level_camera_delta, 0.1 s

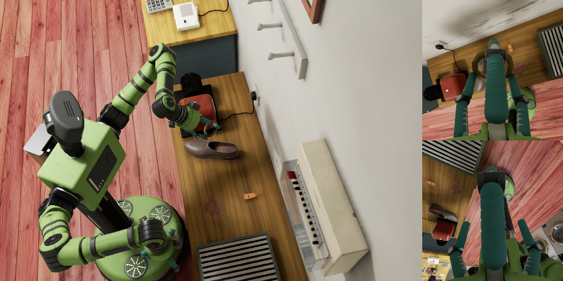R -239 1251 326, 0 100 0, -37 0 -93, 102. L -103 1261 804, 63 77 8, 27 -12 -95, 66. Camera 2498, -7 86 51, 100 8 0

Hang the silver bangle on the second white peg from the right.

R500500500 L519429517500497476490
